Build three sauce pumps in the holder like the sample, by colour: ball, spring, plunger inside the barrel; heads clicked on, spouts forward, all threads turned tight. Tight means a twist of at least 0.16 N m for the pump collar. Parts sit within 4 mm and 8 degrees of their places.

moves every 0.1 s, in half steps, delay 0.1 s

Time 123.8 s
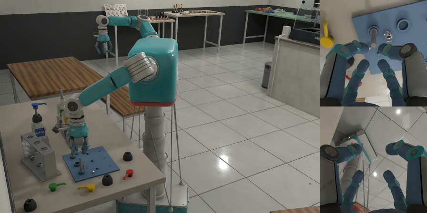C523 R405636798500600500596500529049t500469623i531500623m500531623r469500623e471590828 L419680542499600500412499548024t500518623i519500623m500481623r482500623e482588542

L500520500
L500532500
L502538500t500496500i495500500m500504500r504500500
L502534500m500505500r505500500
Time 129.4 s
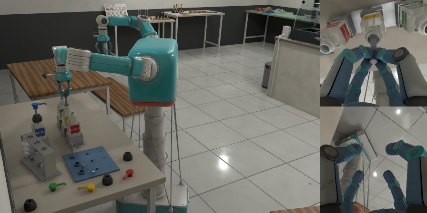C523 R405636798500600500596500529049t500469623i531500623m500531623r469500623e471590828 L382653636502600500412502548006t500509622i509500623m500490623r490500623e417591573

L502508500
hold
L502498498
hold
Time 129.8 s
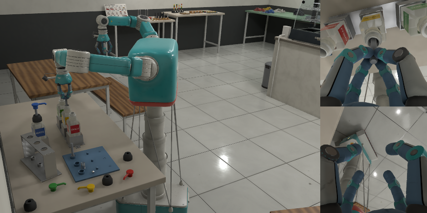C523 R405636798500600500596500529049t500469623i531500623m500531623r469500623e471590828 L382656636502600500412502548006t500509622i509500623m500490623r490500623e417592573

hold
Lt500492495i486501492m500514492r514501492
Lt500496498i493500497m500507497r507500497
L500496500500502500500t500501500i501500500m500499500r499500500
Lt500502500i502500500m500498500r498500500
L502496500500498500500t500503500i503500500m500497500r497500500
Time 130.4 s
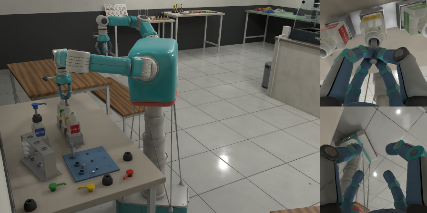C523 R405636798500600500596500529049t500469623i531500623m500531623r469500623e471590828 L382656635502600500413502548007t500510623i510500624m500490623r489500623e417592573

L502486500t500503500i503500500m500497500r497500500
L502472500t500503500i503500500m500496500r496500500
L505458497500502500500i504500500
L509454487t500502500
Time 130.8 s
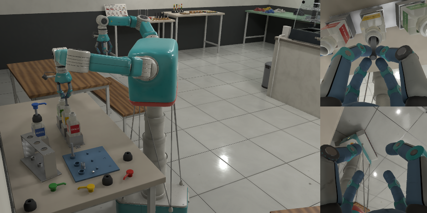C523 R405636798500600500596500529049t500469623i531500623m500531623r469500623e471590828 L382653636502600500412502548014t500514623i513500624m500486623r486500623e417591573

L518472471500506500500
L528498450500512500500m500499500r499500500
L538520430500516500500t500501501e550502445
L545532417500518500500e563502437
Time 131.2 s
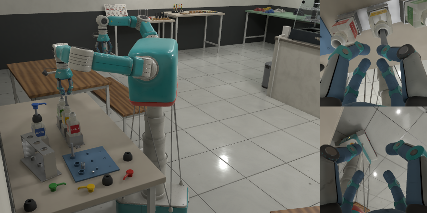C523 R405636798500600500596500529049t500469623i531500623m500531623r469500623e471590828 L385648629502600500415502552018t500515623i516500624m500484623r484500623e422589568

L550538414500518500500t500501500
L550540412500518500500i501500500m500499500r499500500
L548538410500520500500
L548538412500520500500
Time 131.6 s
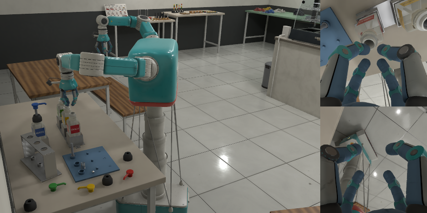C523 R405636798500600500596500529049t500469623i531500623m500531623r469500623e471590828 L395657611502600500422502563019t500516623i516500624m500484623r484500623e437590554

L550538412500518500500
L550538412500518502500t500501500
L548538412500520502500
L548538412500520500500
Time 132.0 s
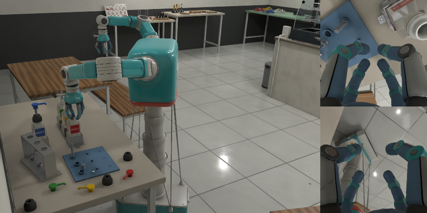C523 R405636798500600500596500529049t500469623i531500623m500531623r469500623e471590828 L405666592501600500432501573020t500517623i517500624m500483623r483500623e456591545

L548538412500520500500
L548538414500520500500i501500500m500499500r499500500
L548538412500520500500
L550538412500520500500
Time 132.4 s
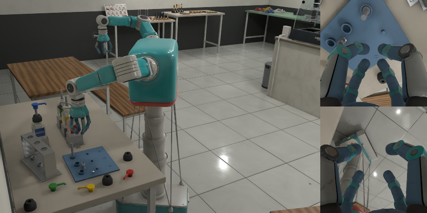C523 R405636798500600500596500529049t500469623i531500623m500531623r469500623e471590828 L414674573500600500444500583021t500518623i517500624m500483623r483500623e472590542

L550538412500518500500
L548536414500518500500t500501500
L542532421500518502500
L538530432500516502500e518500502
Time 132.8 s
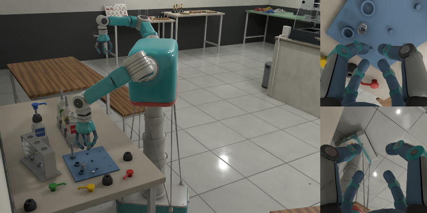C523 R405636798500600500596500529049t500469623i531500623m500531623r469500623e471590828 L424683554500600500456500590022t500518623i518500624m500482623r482500623e482587542

L527524454498510500500e511508498
L512518478498506500500e498506498
L504510493
hold
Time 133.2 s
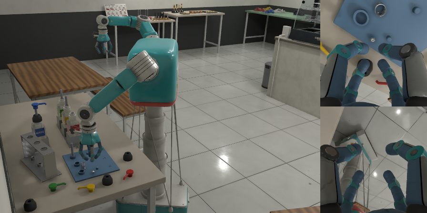C523 R405636798500600500596500529049t500469623i531500623m500531623r469500623e471590828 L430689543500600500463500593023t500519623i518500624m500482623r482500623e485587542

hold
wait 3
L500498502
hold
hold
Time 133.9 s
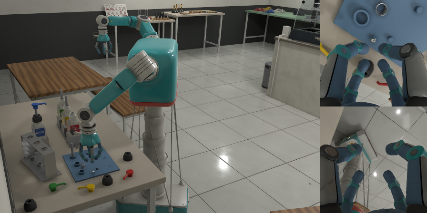C523 R405636798500600500596500529049t500469623i531500623m500531623r469500623e471590828 L430690543500600499463500593023t500519623i518500624m500482623r482500623e484587542

hold
L502508498
L504520499
L507536497502500500500
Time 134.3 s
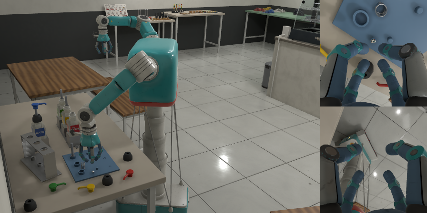C523 R405636798500600500596500529049t500469623i531500623m500531623r469500623e471590828 L430691543500600500463500593023t500519623i518500624m500482623r482500623e484588542

L505548497
L505550497
L502544498
L504536501
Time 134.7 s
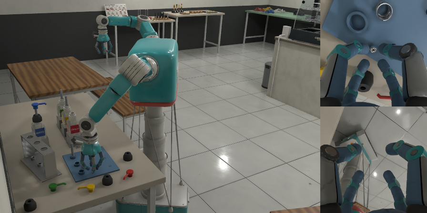C523 R405636798500600500596500529049t500469623i531500623m500531623r469500623e471590828 L431701543500600501463499593023t500519623i518500624m500482623r482500623e478591541

L502526500
L502514500
Li501500500
hold
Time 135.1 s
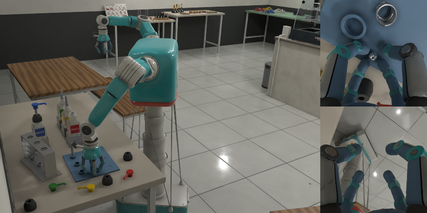C523 R405636798500600499596500529049t500469623i531500623m500531623r469500623e471590828 L431706543499600500463500593023t500518623i517500623m500482623r482500623e474593541

hold
L502502500500502498500t500496500i496500500m500505500r504500500
L502498500
L500498498500502500500t500496500r505500500
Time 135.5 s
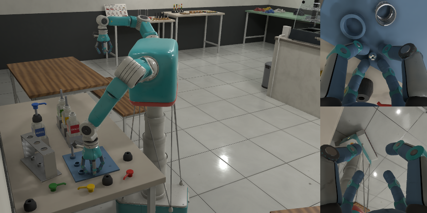C523 R405636798500600500596500529049t500469623i531500623m500531623r469500623e471590828 L431706543500600500464500593019t500517623i516500623m500484623r483500623e474593541

Lt500496500i495500500m500505500r505500500
Lt500496500i496500500m500505500r505500500
Lt500496500i495500500m500505500r505500500
Lt500496500i495500500m500505500r505500500
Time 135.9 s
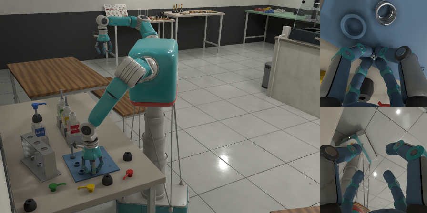C523 R405636798500600500596500529049t500469623i531500623m500531623r469500623e471590828 L431705543500600500465500593010t500512623i512500623m500489623r488500623e474593541

Lt500498499i496500498m500504498r504500498
L500498502t500494496i490500494m500510494r510500494
L500490502t500490494i485500490m500515490r515500490
L500476502
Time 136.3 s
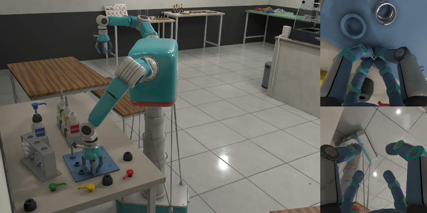C523 R405636798500600500596500529049t500469623i531500623m500531623r469500623e471590828 L431705543500600500465500593007t500511623i511500623m500490623r490500623e474593541

L496460507t500491495
L490454518i487500492m500513492r513500492
L480452541
L467452563
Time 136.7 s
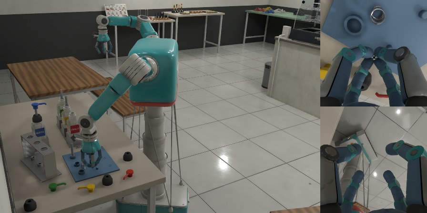C523 R405636798500600500596500529049t500469623i531500623m500531623r469500623e471590828 L429697546500600500465500593007t500511623i510500622m500491623r490500623e478590541

L461450576
L458448579
L455446583
L455446583500498500500
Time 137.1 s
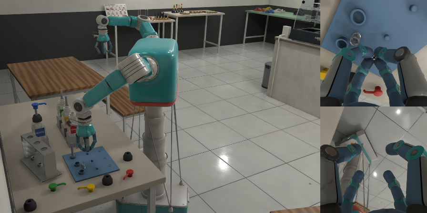C523 R405636798500600500596500529049t500469623i531500623m500531623r469500623e471590828 L421687562500600500465500594007t500511623i510500622m500491622r490500622e477590541

L457446583
L457446581
L457446581502500500500
L457446581
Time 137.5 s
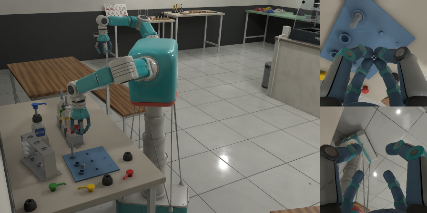C523 R405636798500600500596500529049t500469623i531500623m500531623r469500623e471590828 L412675580500600500464500593007t500511623i510500622m500491622r490500622e468591542

L457446581e429494521
L456446581e423490528
L456446581e425494530
L460452578
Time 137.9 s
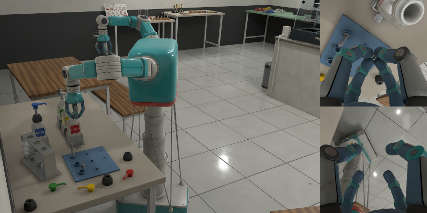C523 R405636798500600500596500529049t500469623i531500623m500531623r469500623e471590828 L402664598500600500464500593007t500511623i510500622m500491622r490500622e453590546

L467458565
L476470550
L486490530
L493506513
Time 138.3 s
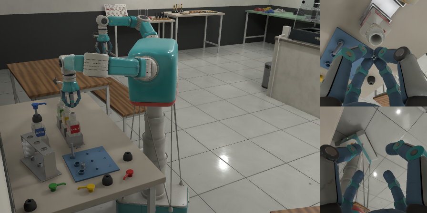C523 R405636798500600500596500529049t500469623i531500623m500531623r469500623e471590828 L396656611500600500464500593007t500511623i510500622m500491622r490500622e440590553

L499510504
hold
hold
L502496498500498500500
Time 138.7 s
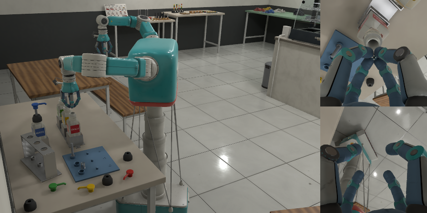C523 R405636798500600500596500529049t500469623i531500623m500531623r469500623e471590828 L395658612500600500464500593007t500511623i510500622m500491622r490500622e437590554

hold
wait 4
Li487501493m500513493r513501493
hold
hold
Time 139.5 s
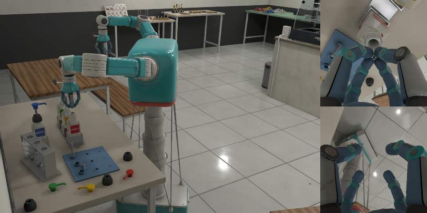C523 R405636798500600500596500529049t500469623i531500623m500531623r469500623e471590828 L395658612500600500463500593007t500511623i510500622m500491623r490500623e438590554

L502504498i487501493r513501493
L502512498t500491494i487501492r513501492
L502522498i487501492r513501492
L500526498i487501493r513501493
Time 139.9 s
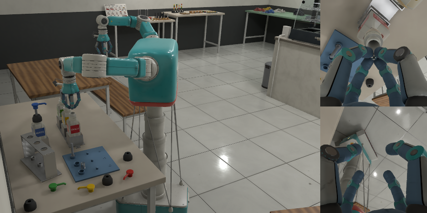C523 R405636798500600500596500529049t500469623i531500623m500531623r469500623e471590828 L396660611500600500463500593007t500511622i510500622m500491623r490500622e438591554

L500522498t500491495i487501493r513501493
L502516498i487501493r513501493
Li487501492r513501492
L502500500i487501492r513501492
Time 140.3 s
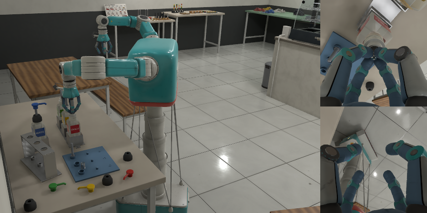C523 R405636798500600500596500529049t500469623i531500623m500531623r469500623e471590828 L396665611500600500463500593007t500511622i510500622m500491623r490500623e437593554

Li487501492r513501492
Li487501493m500513492r513501493
Lt500493497i490501495m500510495r510501495
L502496500500502500500t500498499i497500498m500503498r503500498
Lt500501500i501500500m500499500r499500500
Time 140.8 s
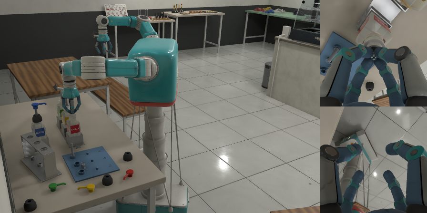C523 R405636798500600500596500529049t500469623i531500623m500531623r469500623e471590828 L396665611500600500463500593007t500511622i510500622m500491623r490500623e437593554

Lt500502500i502500500m500498500r498500500
L500496500t500503500i503500500m500497500r497500500
L500486500
L503476496500498500500i502500500m500497500r497500500
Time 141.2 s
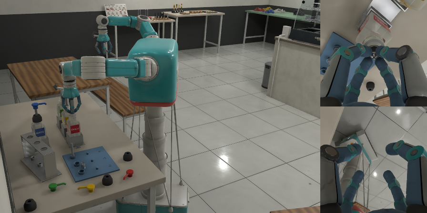C523 R405636798500600500596500529049t500469623i531500623m500531623r469500623e471590828 L395664611500600500464500593012t500514623i513500623m500488623r487500623e437593554

L509474483t500501500i502500500m500496500r497500500
L514478468500498502500t500502500i503500500m500496500r497500500
L523498445500494502500
L531520427500494500500t500503501i503500501m500497501r497500501
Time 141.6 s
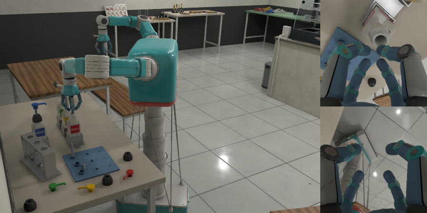C523 R405636798500600500596500529049t500469623i531500623m500531623r469500623e471590828 L397660606499600500463500593018t500516622i515500622m500484623r484500623e441591552

L535534415500494498500
L536538411500492500500i502500500m500498500r498500500
L538540412500492500500t500501500i502500500
L538542412498492500500t500502500i502500500m500498500r498500500
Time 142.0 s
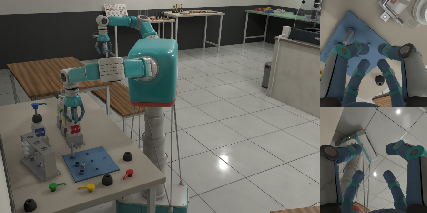C523 R405636798500600500596500529049t500469623i531500623m500531623r469500623e471590828 L404668588500600501457499590022t500518623i518500623m500482623r482500623e456592545

L538542412498492500500
L536542411500494500500t500502500i502500500m500498500r498500500
L538540410500494500500
L537538414500492500500t500501500i502500500m500498500r498500500
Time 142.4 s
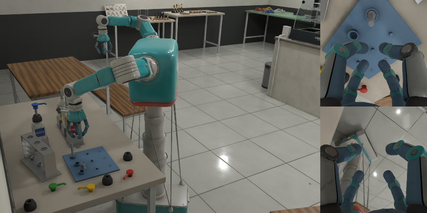C523 R405636798500600500596500529049t500469623i531500623m500531623r469500623e471590828 L412678569500600500453500588026t500520623i520500623m500480623r480500623e469591542

L534536421t500501500
L527532434498494500500m500499500
L517526456
L508520479
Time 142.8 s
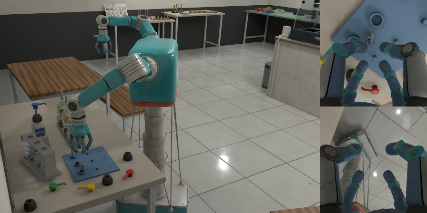C523 R405636798500600500596500529049t500469623i531500623m500531623r469500623e471590828 L418686553500600500448500586029t500521623i521500623m500479623r479500623e476590542

L504510493
L502502498
hold
hold
hold
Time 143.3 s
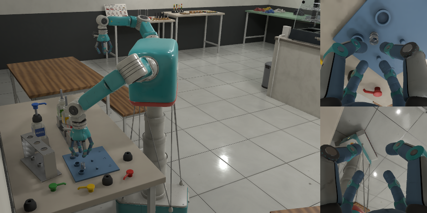C523 R405636798500600500596500529049t500469623i531500623m500531623r469500623e471590828 L419688551500600500448500585029t500521623i521500623m500479623r479500623e475590541

hold
L500498502
hold
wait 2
L500510500
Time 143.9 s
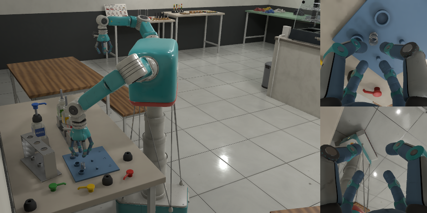C523 R405636798500600500596500529049t500469623i531500623m500531623r469500623e471590828 L418688552500600500448500585029t500521623i521500623m500479623r479500623e475590541

L500526500
L500542500502500502500
L500548498t500495500i496500500m500504500r504500500
L500542498i495500500m500505500r505500500
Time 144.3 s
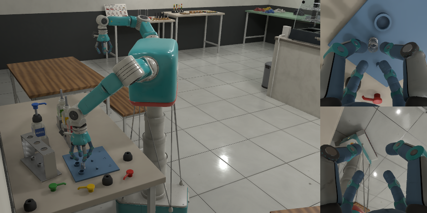C523 R405636798500600500596500529049t500469623i531500623m500531623r469500623e471590828 L418695552499600500448499585029t500521623i521500623m500479623r479500623e472592541

L502532500t500495500i495500500m500505500r505500500
L500516500t500495500i495500500m500505500r505500500
Lt500495500i495500500m500505500r505500500
Lt500495500i495500500m500505500r505500500
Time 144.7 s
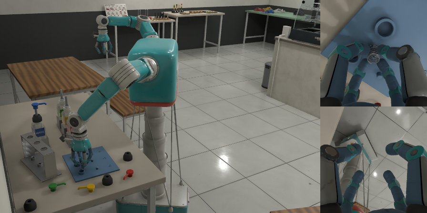C523 R405636798500600500596500529049t500469623i531500623m500531623r469500623e471590828 L418701551499600500448499585017t500514623i516500623m500484623r484500623e468595541

L502496500t500499500i494500500m500501500r506500500
Lt500497498i496500498m500504498r504500498
Lt500493496i491500495m500510495r509500495
L500496500t500489494i486500491m500516491r515500491
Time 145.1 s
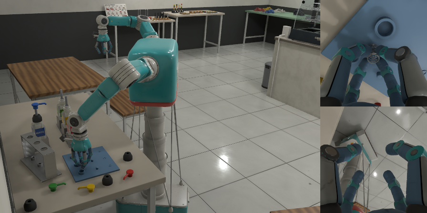C523 R405636798500600500596500529049t500469623i531500623m500531623r469500623e471590828 L418701552499600500448499585014t500513624i513500624m500485624r486500624e468595541

L500486500t500489494i485500491m500517491r516500491
L500474502
L498460508m500515492
L494452519
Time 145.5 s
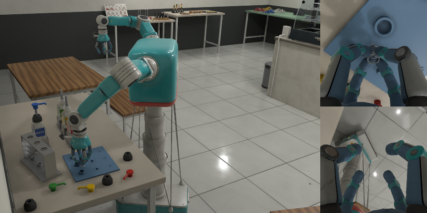C523 R405636798500600500596500529049t500469623i531500623m500531623r469500623e471590828 L418697552499600500448499585012t500512623i512500623m500486623r487500623e470594541

L484448542
L475448562
L469444575
L468442581
